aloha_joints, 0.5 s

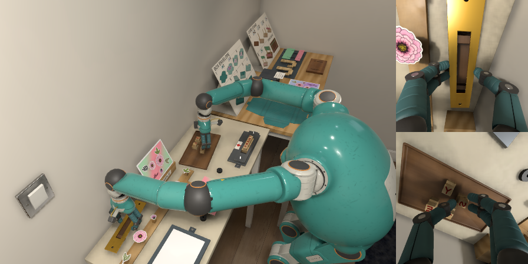R joints 109 35 -66 81 86 -96 -62, 544 -1 51, 1 1 -100, -65 76 0, 20, tips 0 -19 146, 12 18 147, -12 18 147. L joints 110 78 -97 58 -70 76 11, 604 494 22, 3 0 -100, 99 16 3, 43, tips 0 30 145, 12 -30 147, -12 -30 147. Torso joints 384. Base. Camera 23 935 976, 40 -67 -62, -87 -49 -3
[1.922, 1.355, -1.699, 1.005, -1.225, 1.329, 0.187, 0.34, 0.000, 0.030, 0.145, 0.012, -0.030, 0.147, -0.012, -0.030, 0.147, 1.909, 0.608, -1.147, 1.407, 1.500, -1.674, -1.075, 0.16, 0.000, -0.019, 0.146, 0.012, 0.018, 0.147, -0.012, 0.018, 0.147, 0.384, 0.000, 0.000, 0.000]

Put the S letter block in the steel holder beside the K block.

[1.922, 1.357, -1.699, 1.008, -1.225, 1.327, 0.188, 0.22, 0.000, 0.017, 0.142, 0.012, -0.020, 0.145, -0.012, -0.020, 0.145, 1.891, 0.600, -1.157, 1.406, 1.484, -1.659, -1.080, 0.05, 0.000, -0.009, 0.143, 0.012, 0.011, 0.145, -0.012, 0.011, 0.145, 0.384, 0.000, 0.000, 0.000]
